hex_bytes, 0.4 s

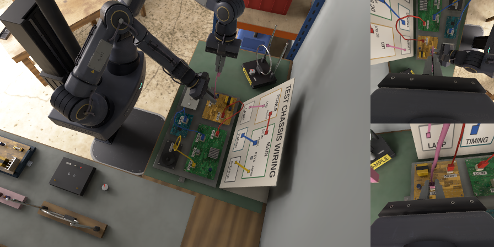R 106 971 604, 70 68 -24, -32 0 -95, 13. L 106 735 590, -6 98 -20, -95 0 32, 2. Base. Camera 1029, -2 90 44, 100 3 0

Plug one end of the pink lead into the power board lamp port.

7EA7FA8288137FD7EBFFF800800800800800800FFF800800800
